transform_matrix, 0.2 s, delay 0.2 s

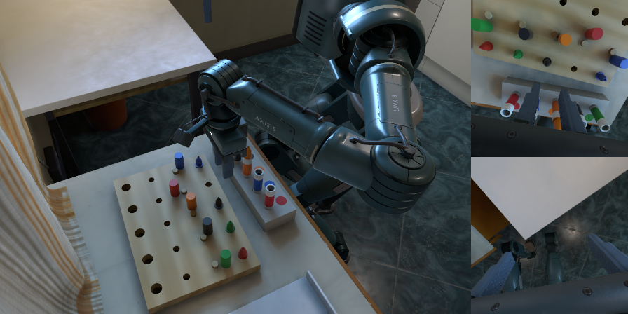R 372 -187 223, 0 0 -100, 0 -100 0, 110. L 354 334 140, -1 -1 -100, 36 -93 0, 28. Base. Camera 375 849 727, -6 -67 -74, -100 7 1
right matrix: 1.000 0.000 0.000 0.372 0.000 -1.000 0.000 -0.187 0.000 0.000 -1.000 0.223; gripper: 0.110
left matrix: 0.933 0.359 -0.009 0.354 0.359 -0.933 -0.005 0.334 -0.011 0.002 -1.000 0.140; gripper: 0.028
base: 0.000 0.000 0.000

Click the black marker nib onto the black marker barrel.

right matrix: 1.000 0.000 0.000 0.372 0.000 -1.000 0.000 -0.187 0.000 0.000 -1.000 0.222
left matrix: 0.934 0.358 -0.005 0.368 0.358 -0.934 -0.001 0.350 -0.005 -0.001 -1.000 0.079
